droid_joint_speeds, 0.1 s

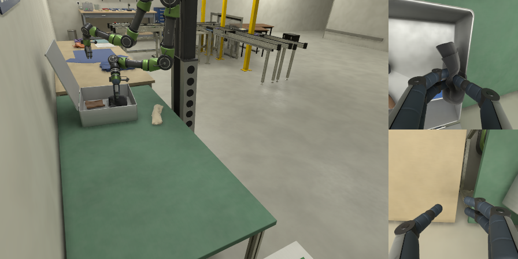R joints 37 20 87 -23 -77 -136, 512 -581 265, 6 5 -100, -17 98 4, 40, tips 0 -29 146, 12 28 147, -12 28 146. L joints -31 -1 92 -55 -106 -77, 441 151 166, 10 25 -96, 16 95 27, 0, tips 0 6 141, 12 -10 145, -12 -9 145. Torso joints 823. Base. Camera 701 1682 817, -42 -75 -51, -88 46 4

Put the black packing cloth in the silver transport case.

[0.00, 0.00, 0.00, 0.00, 0.00, 0.00, 0.68, 0.000, 0.000, 0.000, 0.000, 0.000, 0.000, 0.000, 0.000, 0.000, 0.12, 0.06, -0.30, -0.05, 0.06, 0.12, 1.00, 0.000, 0.000, 0.000, 0.000, 0.000, 0.000, 0.000, 0.000, 0.000, 0.000, 0.000, 0.000, 0.00]
